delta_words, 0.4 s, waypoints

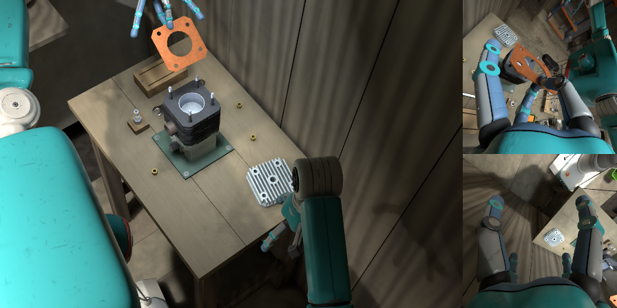R 170 1081 463, 0 100 0, -45 0 89, 126, tips 0 -73 123, 72 0 123, 0 72 123, -72 0 123. L -99 1057 946, 36 48 -80, 28 -88 -40, 0, tips 0 4 122, 76 0 121, 0 -5 122, -83 0 119. Base. Camera 1399, 3 86 50, 100 -4 0

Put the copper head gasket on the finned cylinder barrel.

R right 0m500500500 L right 21 down 58 near 57 tipnear 20 ccw 1 tipright 14t500473476i500500500m500536461r500500500
